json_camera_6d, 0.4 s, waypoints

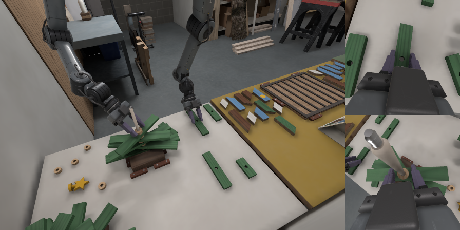R -147 60 661, 67 70 26, -44 65 -62, 46. L 145 30 917, 31 95 3, -92 31 -23, 39. Base. Camera 696, -6 -71 -70
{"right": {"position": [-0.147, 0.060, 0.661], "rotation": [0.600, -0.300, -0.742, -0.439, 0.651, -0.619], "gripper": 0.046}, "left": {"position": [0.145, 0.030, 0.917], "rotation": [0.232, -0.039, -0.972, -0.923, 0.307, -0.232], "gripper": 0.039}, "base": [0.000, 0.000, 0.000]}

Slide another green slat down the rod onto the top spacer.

{"right": {"position": [-0.162, 0.054, 0.661], "rotation": [0.597, -0.293, -0.747, -0.448, 0.651, -0.613], "gripper": 0.046}, "left": {"position": [0.144, 0.022, 0.906], "rotation": [0.233, -0.024, -0.972, -0.923, 0.308, -0.229], "gripper": 0.000}, "base": [0.001, 0.000, 0.001]}
